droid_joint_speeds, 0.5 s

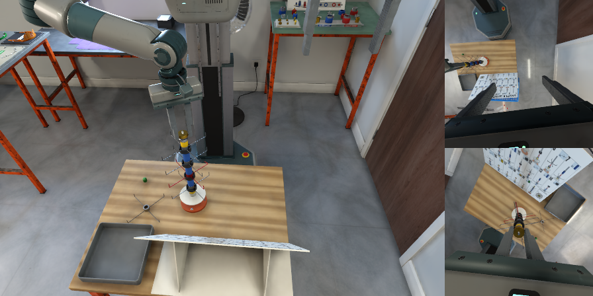R joints 91 20 -103 95 -90 77 -126, 604 -47 349, -1 0 -100, 35 -94 0, 28. L joints 119 41 -107 80 -69 96 -143, 667 319 633, 0 0 -100, 0 100 0, 128. Torso joints 889. Base. Camera 1226 86 898, -71 -2 -70, 0 100 -3

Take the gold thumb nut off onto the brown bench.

[0.01, 0.01, 0.01, 0.02, 0.00, 0.01, -0.34, 1.00, 0.00, 0.00, 0.00, 0.00, 0.00, 0.00, 0.00, 0.00, 0.000, 0.000, 0.000, 0.000]
